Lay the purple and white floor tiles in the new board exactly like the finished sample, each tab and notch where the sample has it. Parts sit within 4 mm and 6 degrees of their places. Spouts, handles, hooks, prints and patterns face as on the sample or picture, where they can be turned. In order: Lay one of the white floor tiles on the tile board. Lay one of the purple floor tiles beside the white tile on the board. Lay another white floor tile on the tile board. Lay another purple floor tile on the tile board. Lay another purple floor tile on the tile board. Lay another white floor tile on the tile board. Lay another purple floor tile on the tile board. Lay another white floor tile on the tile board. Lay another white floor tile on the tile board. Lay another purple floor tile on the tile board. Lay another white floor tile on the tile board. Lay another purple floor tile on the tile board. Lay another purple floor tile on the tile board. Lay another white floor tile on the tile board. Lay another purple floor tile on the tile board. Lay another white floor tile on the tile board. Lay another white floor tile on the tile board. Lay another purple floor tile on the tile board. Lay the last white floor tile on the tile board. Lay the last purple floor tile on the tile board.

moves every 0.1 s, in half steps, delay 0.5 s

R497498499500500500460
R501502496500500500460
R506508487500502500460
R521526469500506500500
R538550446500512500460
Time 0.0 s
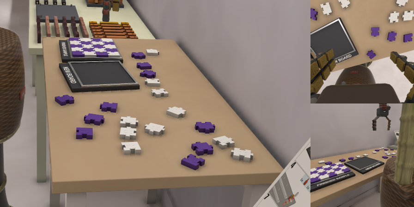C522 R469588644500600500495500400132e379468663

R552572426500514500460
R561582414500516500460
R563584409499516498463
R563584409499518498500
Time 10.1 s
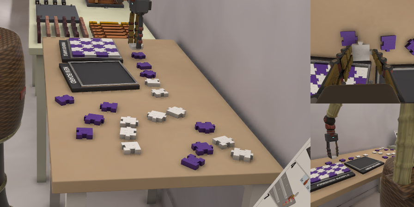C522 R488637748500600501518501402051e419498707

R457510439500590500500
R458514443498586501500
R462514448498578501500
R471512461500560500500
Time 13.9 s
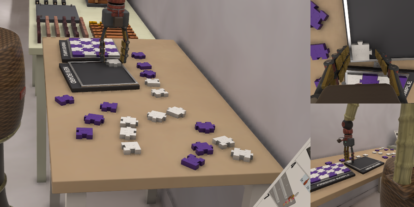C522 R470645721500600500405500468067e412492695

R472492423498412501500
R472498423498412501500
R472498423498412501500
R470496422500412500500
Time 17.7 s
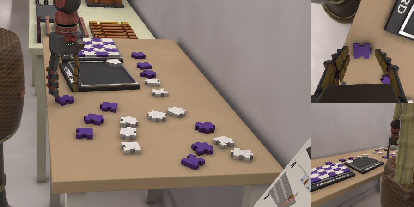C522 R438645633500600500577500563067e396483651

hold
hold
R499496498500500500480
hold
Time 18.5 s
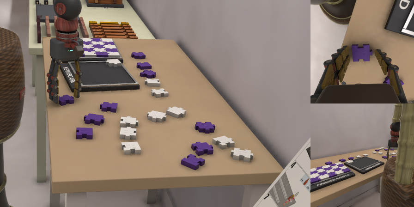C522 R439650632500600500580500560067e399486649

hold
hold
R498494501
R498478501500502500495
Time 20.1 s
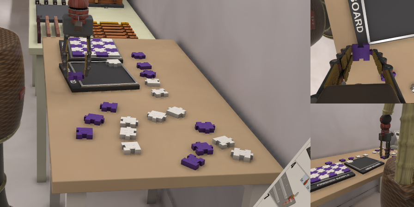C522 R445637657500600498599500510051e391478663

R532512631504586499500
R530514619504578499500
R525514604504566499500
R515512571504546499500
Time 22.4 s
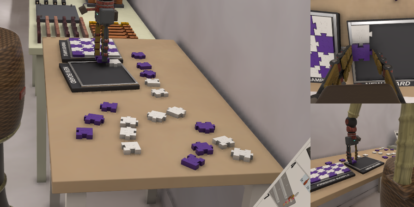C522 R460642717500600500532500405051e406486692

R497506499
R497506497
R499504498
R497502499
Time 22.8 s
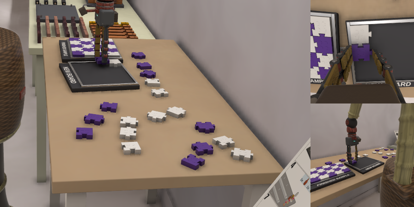C522 R460643716500600500532500405051e406487692

hold
hold
hold
R497498497500500500510
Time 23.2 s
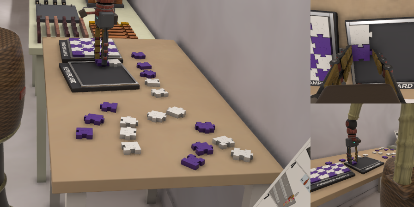C522 R460645716500600500532500405051e407488693

R497498499500500500508
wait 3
R499496498
R499494496
R501484496
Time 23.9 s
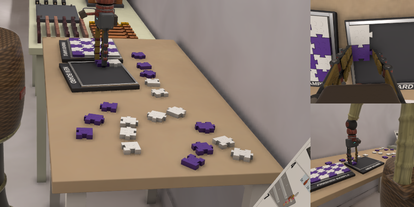C522 R460646717500600500532500405051e408489693

R501474491
R513466470500504500500
R524464443500510500500
R542468410500516500500
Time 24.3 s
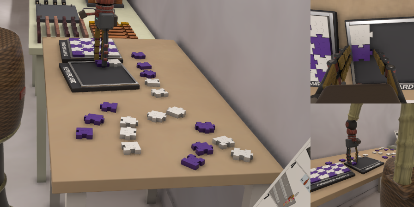C522 R460646717500600500532500405059e408489693

R552478390500520500500
R559488379500522500500
R558494377498522501500
R558496377497522499500
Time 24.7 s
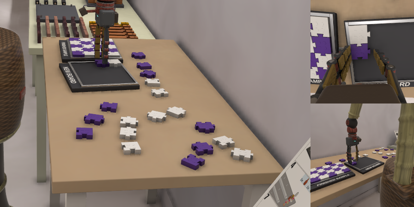C522 R462641713500600500530500405059e406486689

R559496379497522499500
R558496377497522499500
R560498377497522499500
R558498377497522499500
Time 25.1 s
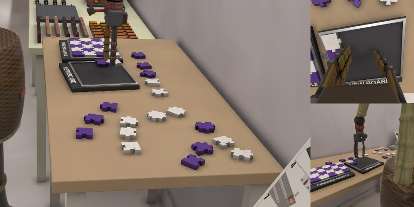C522 R471638695500600501519501402059e409485681

R558500377497522499500
R558502377497522499500
R559508379497522499500
R559518379497522499500
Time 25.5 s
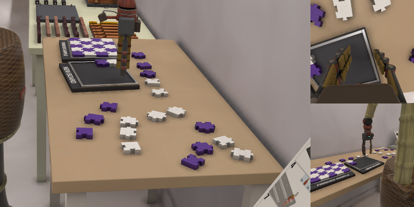C522 R483638671500600501504501400059e415488669

R559524381497522499500
R554528389497520499500
R545528407499516498500
R530522436499512498500
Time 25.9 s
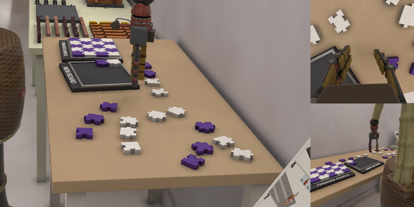C522 R495638646499600501488501401059e422493657

R518514462
R507504485
R501500497497502499500
hold
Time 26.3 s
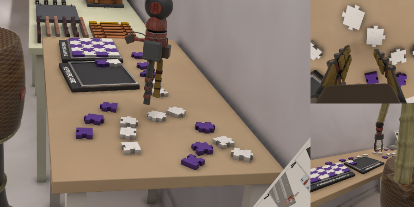C522 R506643623499600501474500403059e431504645

hold
hold
hold
hold
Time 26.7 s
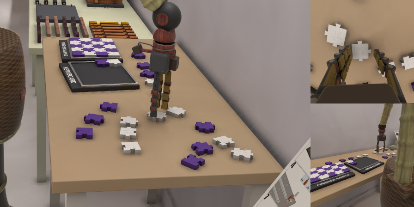C522 R511646613499600501469501405059e435509640

R498496505
hold
hold
R498496501
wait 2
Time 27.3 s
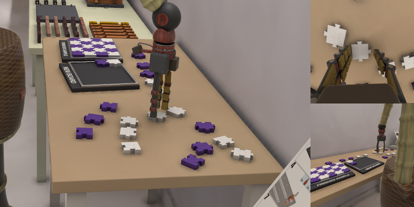C522 R511647613500600500468500405059e435510640

R498504501
R496512501
R496514501
R498508501
R498502501
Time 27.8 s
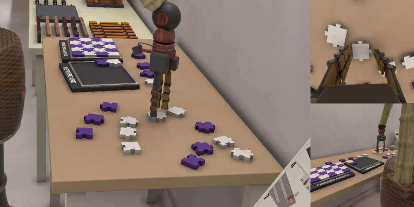C522 R511647613500600500468500405059e435509640

hold
hold
hold
R499496503500500500488
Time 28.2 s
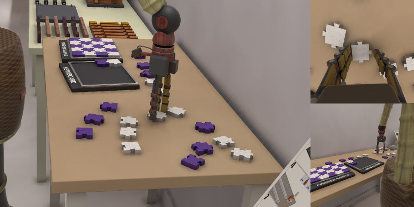C522 R511649613500600500468500405059e436511640

hold
R499498503
hold
hold
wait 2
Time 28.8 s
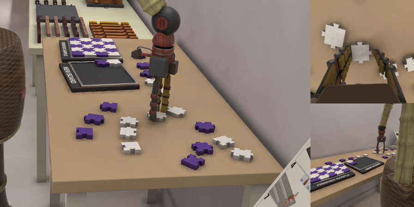C522 R511650613500600500468500405059e436511640

hold
R498494501499500498495
R498478501
R495460504
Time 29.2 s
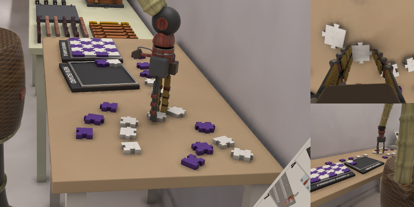C522 R511650613500600500468500405052e436511640

R486444520500496500500
R472444542501492502500
R454450574500486500500
R436464601500482500500
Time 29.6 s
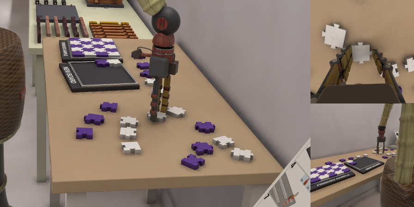C522 R511650613500600500468500405051e436511640

R425480618501478502500
R424490621501478502500
R424498621501478502500
R424498621501478502500
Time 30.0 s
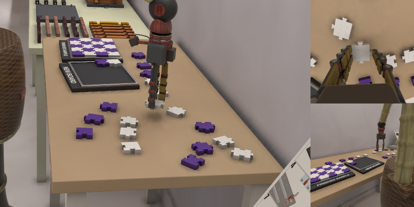C522 R508640618500600500471500404051e431504643

R424498619501476502500
R422498619503476501500
R422498619503478501500
R424498619503478501500
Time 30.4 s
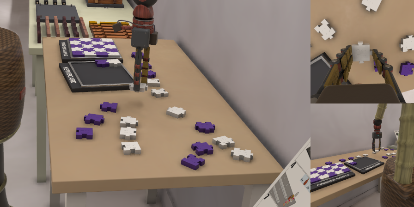C522 R492637644501600499487499401051e419492657

R424500619503478501500
R426504618503476501500
R424508619503476501500
R425510616503478501500
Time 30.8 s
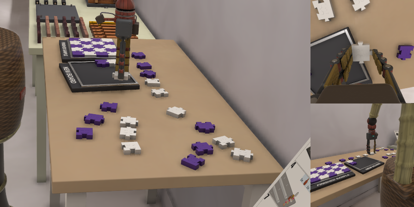C522 R477637668501600499503499400051e410486669

R432512607503480501500
R441512591503482501500
R459510564503488503500
R473506537503494501500
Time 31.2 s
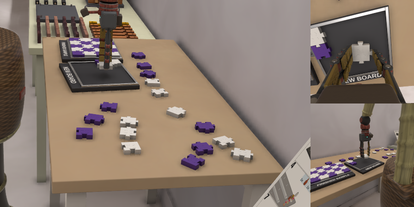C522 R462638692501600498519498402051e403483680

R489502517
R495500504503498501500
hold
hold
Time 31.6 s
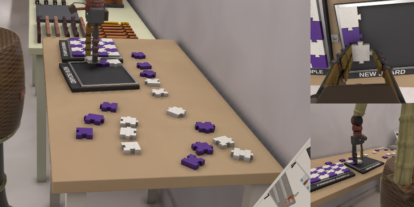C522 R450641711500600498531498405051e399483689

hold
hold
hold
R499496496
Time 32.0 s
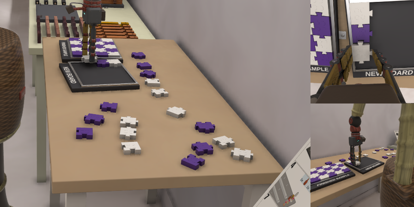C522 R449642713499600500532500405051e399483690

hold
hold
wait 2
R497498497
R499500496499502498500
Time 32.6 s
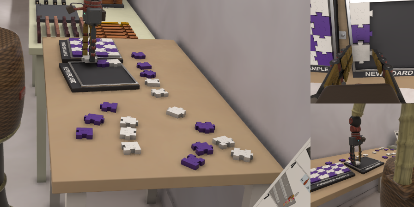C522 R449642713499600500532500405051e399483690

R499504496
R497506499
R497506499
R497506499
R499506498
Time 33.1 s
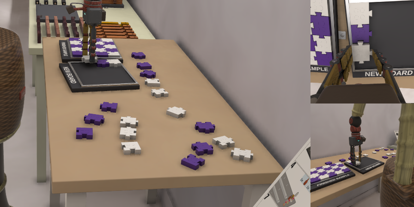C522 R449642713500600500532500405051e399484690

R497506497
R497506497
R497506497
hold
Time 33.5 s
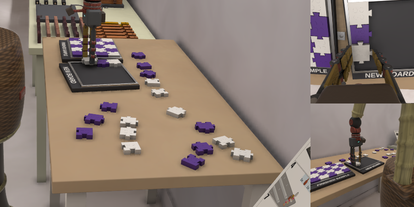C522 R449643713500600499532499405051e400484690

hold
hold
R497496499500500500510
hold
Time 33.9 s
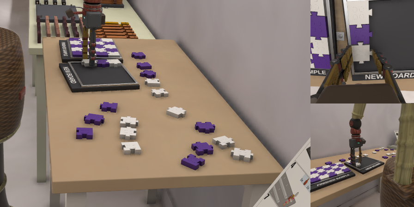C522 R449646713500600500532499405051e401486691

hold
R500498500
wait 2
R497494497
R498484494
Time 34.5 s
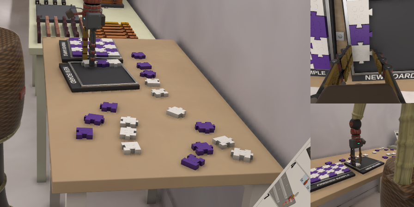C522 R449646713500600499532499405052e401486691

R499474490502502499500
R501466468502512499500
R502464440500524500500
R506470404500536500500
